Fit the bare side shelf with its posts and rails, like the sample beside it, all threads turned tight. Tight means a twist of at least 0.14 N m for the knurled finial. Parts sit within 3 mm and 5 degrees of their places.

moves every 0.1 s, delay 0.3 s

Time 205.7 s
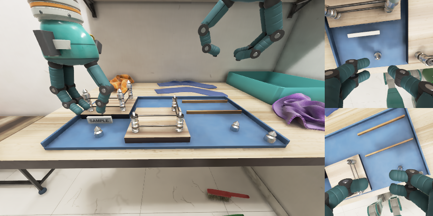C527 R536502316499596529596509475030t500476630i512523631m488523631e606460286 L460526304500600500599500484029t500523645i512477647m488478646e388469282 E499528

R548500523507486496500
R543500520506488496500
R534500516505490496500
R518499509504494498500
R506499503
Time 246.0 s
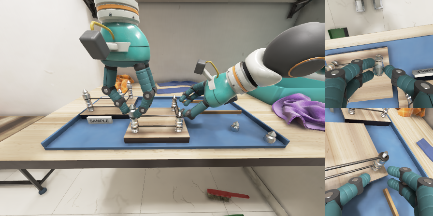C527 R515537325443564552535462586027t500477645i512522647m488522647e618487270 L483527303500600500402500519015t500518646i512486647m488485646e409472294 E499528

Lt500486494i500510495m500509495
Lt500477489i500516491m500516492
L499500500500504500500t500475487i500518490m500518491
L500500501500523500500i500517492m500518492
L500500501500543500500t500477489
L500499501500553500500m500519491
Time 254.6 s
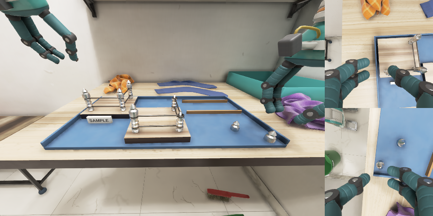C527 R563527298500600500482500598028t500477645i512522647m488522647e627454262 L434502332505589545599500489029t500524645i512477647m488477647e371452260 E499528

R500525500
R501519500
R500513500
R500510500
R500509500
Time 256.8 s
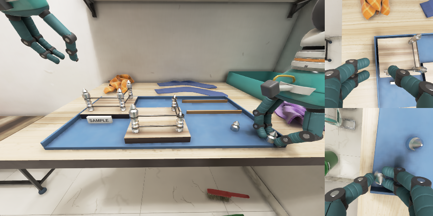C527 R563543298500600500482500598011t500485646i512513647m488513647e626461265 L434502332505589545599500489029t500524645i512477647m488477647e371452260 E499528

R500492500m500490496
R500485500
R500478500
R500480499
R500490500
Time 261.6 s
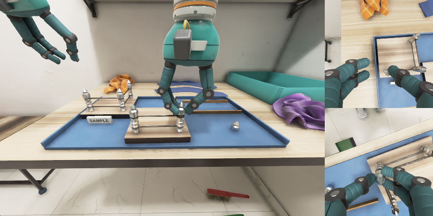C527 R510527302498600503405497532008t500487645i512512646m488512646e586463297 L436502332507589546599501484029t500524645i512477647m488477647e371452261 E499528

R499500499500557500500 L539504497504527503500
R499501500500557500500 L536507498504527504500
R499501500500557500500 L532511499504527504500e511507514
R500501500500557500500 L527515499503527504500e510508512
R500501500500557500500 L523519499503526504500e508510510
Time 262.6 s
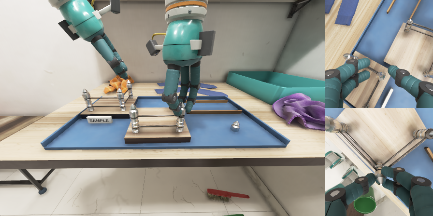C527 R509527302504600500568497573008t500487645i512512646m488512646e582465298 L472513329537586535539520410029t500524645i512478647m488478647e383462277 E499528

R501501500500557500500 L505527502501505501500
R501501500500556500500e504499499 L504519502
R501501500500557500500 L503512502500500500500
R501501500500557500500
R501501499500557500500 L500501500
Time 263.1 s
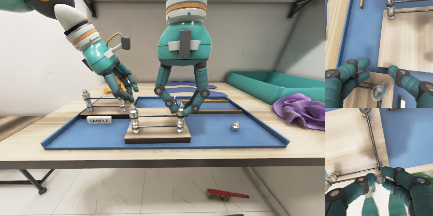C527 R509527302502600497597497476008t500487645i512512646m488512646e582466298 L476529329543587526508525403029t500524645i512478647m488478647e385471279 E499528

R501501499500557500500
R501501499500557501500i500493498m500491497
R501501499500557501500e505499498
R501501499500556500500
R501501499500556500500
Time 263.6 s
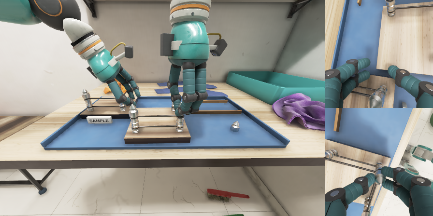C527 R509527303499600497526497403008t500486645i512512646m488512646e584466297 L477532330543587526507525403029t500524645i512478647m488478647e386473280 E499528

R501501499500557501500
R501501499500556501500
R500501499500553500500e500500501
R500501499500534500500
hold
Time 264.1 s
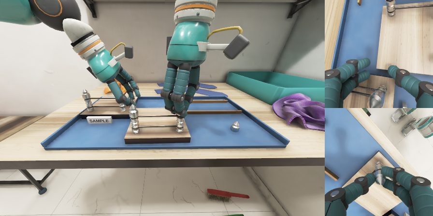C527 R510527303496600500428497430008t500487645i512512646m488512646e587467296 L477532330543587526508525403029t500524645i512478647m488478647e386473280 E499528

hold
hold
R500501500500499500500t500509496i500495498m500492497 L502506500
R500501500500497500500t500503499i500498499m500497499 L504511500
R500501500500493500500t500499500i500501500m500501500 L504512501
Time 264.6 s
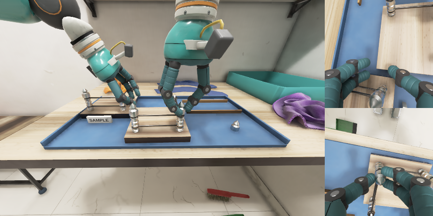C527 R510526303497600502403497475008t500487645i512512646m488512646e587466297 L477532330543587526508525403029t500524645i512478647m488478647e386473280 E499528

R500501500500487500500t500498500i500502500m500502500 L503510501
R500500500500471499500t500497500i500503500m500504500 L502508500
R499500501500454498500t500496500i500504500m500505500 L501505500
R499500501500446498500t500495500i500505500m500506500
R499499501500446498500m500504500 L500503501
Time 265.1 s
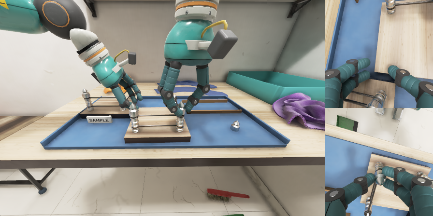C527 R510527303497600501406497465012t500485645i512513646m488513646e587466296 L478536330543587526508525403029t500524645i512478647m488478647e388475281 E499528

R499499501500446498500m500502500 L500503501t500501501
R499500500501445499500e496495501
R499500500501445500500i500501500
R499499501500445500500
R500500500500446499500 Lt500501502
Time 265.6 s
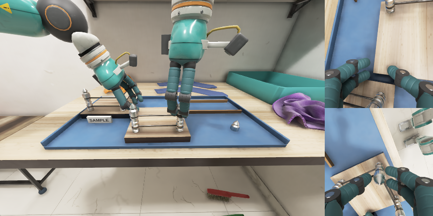C527 R510526303500600499474499403023t500479645i512519646m488520646e584466297 L479537330543587526507525403027t500522645i512478647m488478647e388476281 E499528

R500500500500446500500
R500500500500446500500 Lt500502502
R500500501500446500500
R499500500500446500500 Lt500503501
R500500500500445500500e499496500
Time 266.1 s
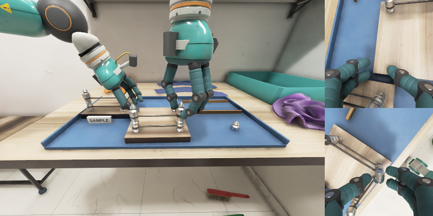C527 R510526302500600500569500428023t500479645i512519646m488520646e584465298 L479537330543587525507525403027t500522646i512478647m488478647e388476281 E499528

R500500500500445500500
R500500500500446500500 Lt500503501
R500501500500445500500
R501500500500445500500 Lt500504500
R501500500500446500500
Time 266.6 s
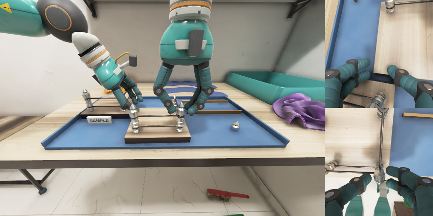C527 R509526302500600500598500522023t500479645i512519646m488520646e584464298 L479537330543587525507525403027t500522646i512478647m488478647e388476281 E499528

R500500500500446500500
R500500501500446499500e498496501
R501501501500446499500
R501500500500445500500
R500500500500445500500 Lt500504502
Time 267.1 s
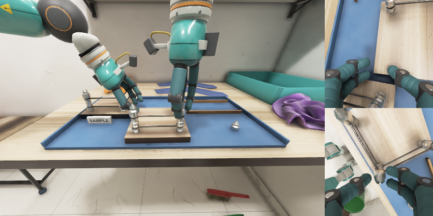C527 R510527302500600500532500595023t500479645i512519646m488520646e584464297 L479537330543587526507525403028t500523645i512478647m488478647e388476281 E499528

R500500501500446500500
R500500501499446500500
R500500501499445500500e500497500
R500501501500449500500
R501500501501469500500
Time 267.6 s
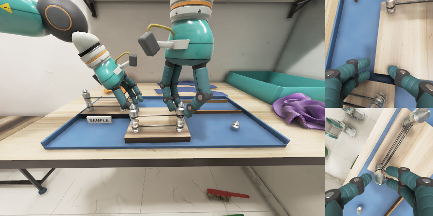C527 R510526302500600500435500576023t500479645i512519646m488520646e584463298 L479537330543587526507525403028t500523645i512478647m488478647e388476281 E499528

R501500500500489500500
hold
hold
Rt500503500i500496500m500496500
Rt500504500i500495500m500495500 Lt500504502
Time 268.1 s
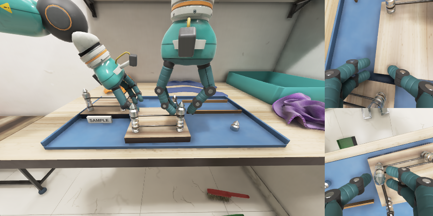C527 R510526302500600500401500517023t500479645i512519646m488520646e584463297 L479537331543587526507525403028t500523645i512478647m488478647e388476281 E499528

Rt500504500
Rt500504500i500495500m500495500
Rt500504500i500495500m500495500
Rt500502500i500495500m500498500
Rt500499500i500495500m500501500
Rt500503499i500498499m500496499 Lt500504501
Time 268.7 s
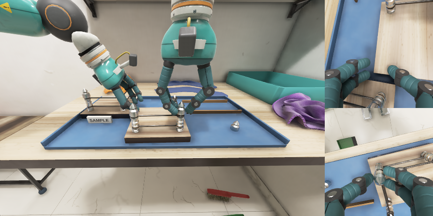C527 R510526302500600500402500517015t500483645i512515646m488515647e584463297 L479537330543587526507525403028t500523646i512478647m488478647e388476281 E499528

Rt500510496i500494497m500492497
Rt500512495i500493496m500490496
R500500501500504500500t500511496i500493497
R500500501500523500500m500491497
R500500500500544500500
R499500500500554500500
R499500500500556500500
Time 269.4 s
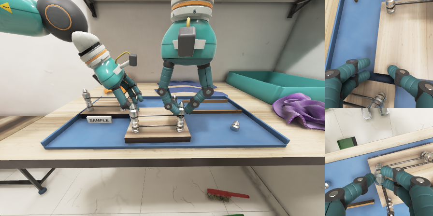C527 R510526302500600500402500520010t500485645i512511646m488513646e584463297 L479537331543587526507525403028t500523646i512478647m488478647e388476281 E499528

R500500500500555500500e499498500
R500500500500556500500t500510496i500493497
R500500501500556500500i500492497 Lt500504501
R500500501500556500500
R500500500500555500500
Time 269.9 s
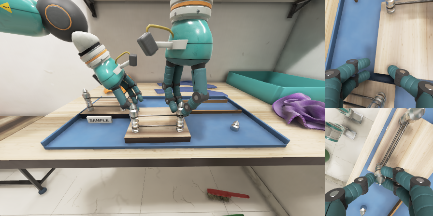C527 R510526302500600500458500591009t500486645i512511646m488512646e584463298 L479537331543587526508525403028t500523646i512478647m488478647e388476281 E499528

R500500500500556500500t500511496m500491497e500499500
R500500500500556500500t500513494i500491496m500490496
R500500500500556500500t500514494i500490496m500489496
R500500500500556500500
R501500500500556500500 Lt500504501
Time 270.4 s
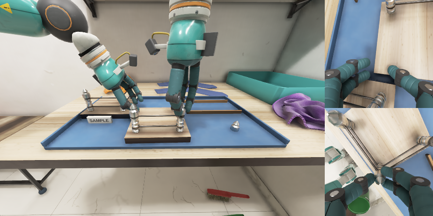C527 R509527302500600500558500581009t500486645i512511646m488512646e584464298 L479537331543587526508525403028t500523646i512478647m488478647e388476281 E499528

R501500500500555500500e501498500
R501500500500555500500
R501500500500556500500
R501500500500556500500
R500500500500556500500
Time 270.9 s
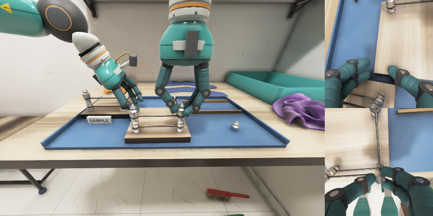C527 R509527303500600500600500490008t500486645i512511646m488512646e584465298 L479537330543587526507525403028t500523645i512478647m488478647e388476281 E499528

R500500500500555500500
R500500499500555500500e501499500
R500500499500556500500
R500500500500556500500
R500500500500556500500
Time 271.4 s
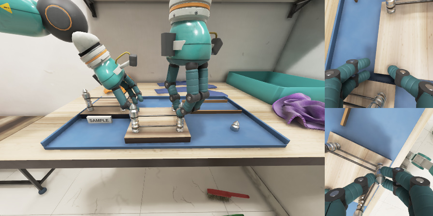C527 R510527303500600500531500405008t500486645i512511646m488512646e584465298 L479537330543587526507525403028t500523645i512478647m488478647e388476281 E499528

R500500499500556501500
R500500499501556501500
R500500500500556500500e500498500
R500500500500551500500
R500500500500532500500
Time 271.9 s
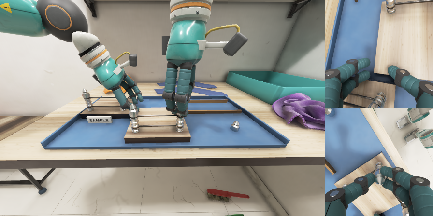C527 R510527303500600500442500419008t500486645i512511646m488512646e584466297 L479537331543587526508525403028t500523645i512478647m488478647e388476281 E499528

hold
hold
R499500500500500500500
hold
hold
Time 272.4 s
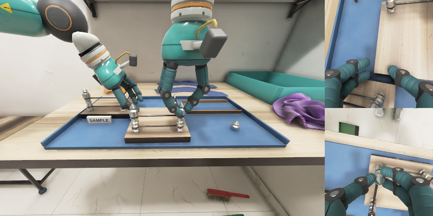C527 R510527302500600500403500477008t500486645i512511646m488512646e585466297 L479537331543587526508525403028t500523645i512478647m488478647e388476281 E499528

R500500501500499500500t500511496i500493497m500492497 Lt500503502
R500500501500497500500t500504499i500497499m500497499
R500500501500494500500t500499500i500501500m500501500
R500500501500488500500t500498500i500502500m500502500
R500501501500471500500t500497500i500503500m500504500 Lt500504501
R499501501500454500500t500496500i500504500m500505500
R499501500500447499500t500495500i500507500m500507500
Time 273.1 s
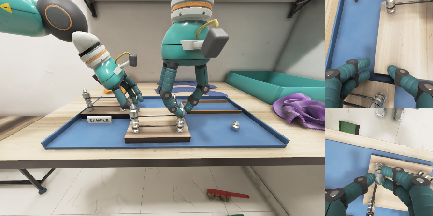C527 R510527303500600500404500472010t500485646i512511646m488512647e585466297 L479537330543587526507525403028t500523646i512478647m488478647e388476281 E499528

R500500500500446499500t500497500m500505500
R500500501500446500500t500499500i500504500m500502500 Lt500504501
R500501501500446500500i500501500e500496500
R500501500500445500500
R499500500500445500500
